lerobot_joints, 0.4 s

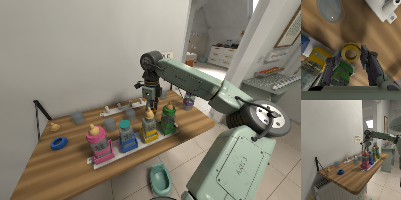R joints 39 108 -67 108 -65 105 -7, 626 138 64, 0 0 -100, 99 -14 0, 54. Torso joints 619. Base. Camera 240 26 406, 79 24 -57, 29 -96 0
{"j1.pos": 39.2, "j2.pos": 108.3, "j3.pos": -67.2, "j4.pos": 107.5, "j5.pos": -65.0, "j6.pos": 104.6, "j7.pos": -6.7, "grip.pos": 45, "t1.pos": 618.7, "forward.pos": 0.0, "left.pos": 0.0, "turn_left.pos": 0.0}

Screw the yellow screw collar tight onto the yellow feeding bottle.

{"j1.pos": 39.5, "j2.pos": 110.8, "j3.pos": -60.8, "j4.pos": 106.5, "j5.pos": -60.2, "j6.pos": 109.4, "j7.pos": -45.9, "grip.pos": 43, "t1.pos": 618.6, "forward.pos": 0.0, "left.pos": 0.0, "turn_left.pos": 0.0}
